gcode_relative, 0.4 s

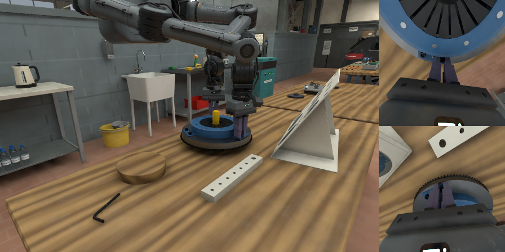R 576 -28 933, 0 0 -100, -30 -95 0, 11. L 373 88 933, 0 0 -100, -82 -57 0, 12. Base. Camera 942 -670 1218, -65 68 -33, 73 68 -2

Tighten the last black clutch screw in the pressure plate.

T1 G91 G1 X-2.2 Y-2.9 Z0.0 A0.1 B-0.2 C-24.9 S0.0
T2 G91 G1 X2.6 Y0.3 Z-0.1 A-0.1 B0.0 C-24.4 S0.0
